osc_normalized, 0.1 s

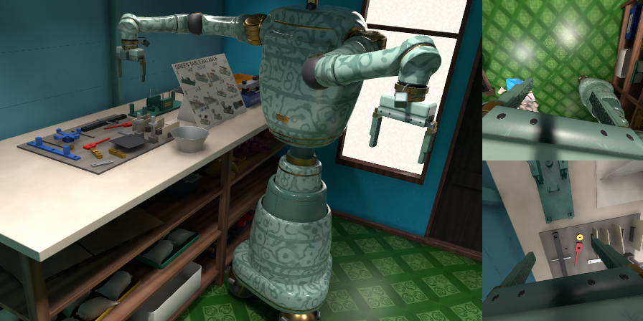R 387 -648 192, -1 -1 -100, -35 94 0, 110. L 411 554 269, 0 0 -100, 0 -100 0, 110. Base. Camera 1317 938 603, -66 -64 -39, -72 69 7

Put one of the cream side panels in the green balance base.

[0.006, 0.033, -0.030, 0.000, 0.000, 0.000, -0.27, 0.000, 0.000, 0.000, 0.000, 0.000, 0.000, -1.00, 0.000, 0.000, 0.000]
